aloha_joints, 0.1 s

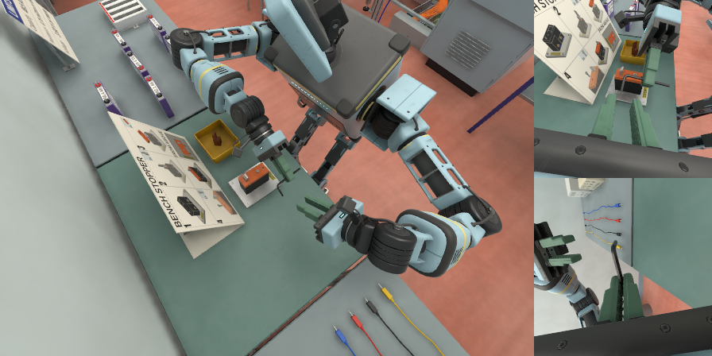R joints 136 18 -91 109 -90 26 95, 434 168 188, 10 89 -45, 15 -46 -88, 4. L joints 118 71 -61 102 -39 75 -60, 475 262 237, 8 -86 -50, -98 1 -17, 20. Torso joints 347. Base. Camera 671 345 810, -28 -31 -91, -73 68 -1
[2.063, 1.247, -1.070, 1.778, -0.688, 1.314, -1.047, 0.19, 2.380, 0.308, -1.597, 1.903, -1.578, 0.452, 1.665, 0.04, 0.347, 0.000, 0.000, 0.000]

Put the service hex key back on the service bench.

[2.061, 1.239, -1.074, 1.794, -0.704, 1.299, -1.036, 0.19, 2.381, 0.308, -1.597, 1.902, -1.576, 0.454, 1.664, 0.00, 0.347, 0.000, 0.000, 0.000]
